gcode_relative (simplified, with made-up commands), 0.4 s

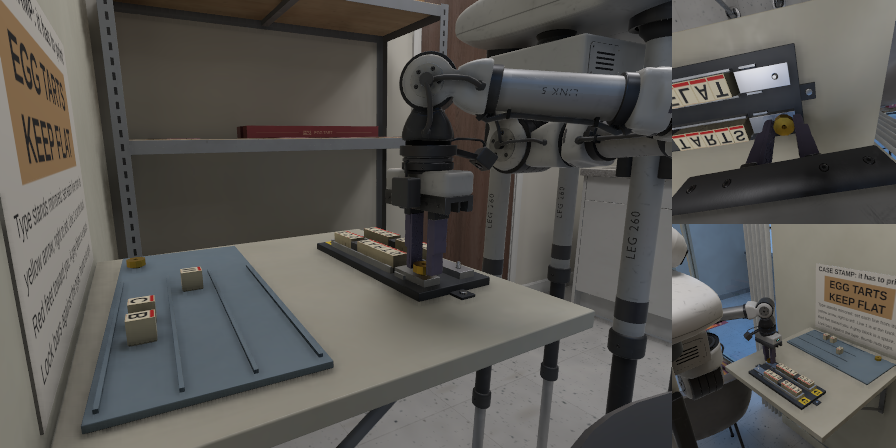R 577 121 40, 0 0 -100, -5 100 0, 27. Base. Camera 914 514 194, -45 -87 -20, -88 47 -2

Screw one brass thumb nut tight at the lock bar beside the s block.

G91 G1 X-0.1 Y0.7 Z-0.2 A0.2 B-0.1 C-30.9 S41.9
